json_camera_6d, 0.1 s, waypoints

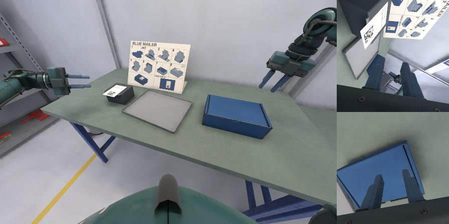R 408 -103 460, -10 67 74, 86 43 -28, 34. L -383 -143 529, 87 -11 48, 11 -91 -40, 29. Base. Head 0 41. Camera 407, 0 -75 -66
{"right": {"position": [0.408, -0.103, 0.460], "rotation": [0.501, -0.606, 0.617, 0.860, 0.428, -0.278], "gripper": 0.034}, "left": {"position": [-0.383, -0.143, 0.529], "rotation": [-0.485, -0.403, 0.776, 0.109, -0.908, -0.404], "gripper": 0.029}, "base": [0.000, 0.000, 0.000], "head": [-0.001, 0.720]}

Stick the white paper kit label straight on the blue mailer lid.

{"right": {"position": [0.409, -0.102, 0.460], "rotation": [0.502, -0.605, 0.618, 0.860, 0.427, -0.281], "gripper": 0.034}, "left": {"position": [-0.373, -0.105, 0.562], "rotation": [-0.489, -0.401, 0.774, 0.112, -0.909, -0.401], "gripper": 0.032}, "base": [0.000, 0.000, 0.000], "head": [-0.016, 0.713]}
